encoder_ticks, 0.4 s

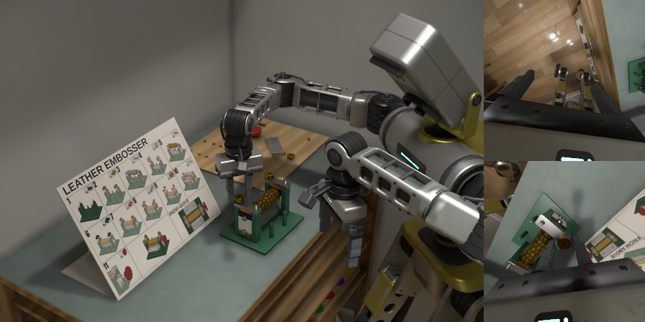R joints 89 53 -82 104 91 -97 -39, 440 -239 136, 0 0 -100, 100 1 0, 34. L joints 123 45 -97 112 -63 97 -113, 369 165 263, 0 0 -100, 0 -100 0, 110. Torso joints 416. Base. Camera 862 1045 1045, -27 -81 -51, -95 32 -1
3060,2652,1115,3231,3087,944,1599,34,3444,2562,945,3318,1336,3149,760,110,416,0,0,2048

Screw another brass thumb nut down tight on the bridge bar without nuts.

3054,2650,1119,3231,3083,940,984,34,3443,2563,944,3320,1334,3147,760,110,417,0,0,2048
